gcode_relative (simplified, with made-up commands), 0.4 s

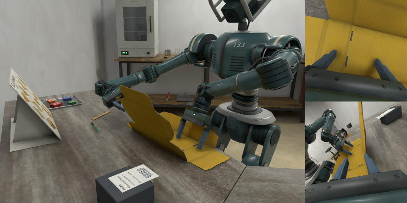R 530 -193 119, -17 96 -22, 94 9 -34, 45. L 407 77 18, 43 1 -90, 2 -100 0, 110. Base. Camera 1037 750 466, -54 -79 -30, -82 57 -1

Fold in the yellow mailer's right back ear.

T1 G91 G1 X8.0 Y-1.7 Z-11.6 A-7.5 B12.4 C-7.8 S36.4
